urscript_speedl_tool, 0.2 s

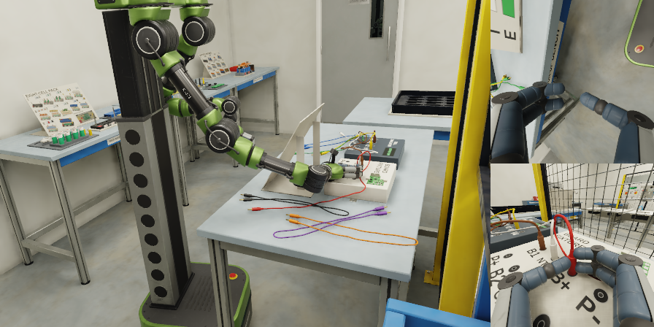R 384 568 1340, 94 10 33, 34 -9 -94, 3, tips 0 -10 127, 12 10 130, -12 10 131. L -29 607 1700, 53 84 -11, -82 54 17, 20, tips 0 19 130, 12 -18 131, -12 -18 130. Base. Camera 1505, -3 36 93, 100 7 0

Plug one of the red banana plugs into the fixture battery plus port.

speedl(in_tool([-0.011, -0.002, 0.000, 0.00, 0.00, 0.00]), a=5) # right
rq_move(255) # right
set_thumb([0.000, -0.011, 0.007]) # right
set_index([0.000, 0.012, 0.005]) # right
set_middle([0.000, 0.009, 0.005]) # right
speedl(in_tool([0.000, 0.000, 0.000, 0.00, 0.00, 0.00]), a=5) # left
rq_move(207) # left
set_thumb([0.000, 0.009, -0.003]) # left
set_index([0.000, -0.006, 0.001]) # left
set_middle([0.000, -0.010, 0.000]) # left
set_base([0.000, 0.000, 0.00])
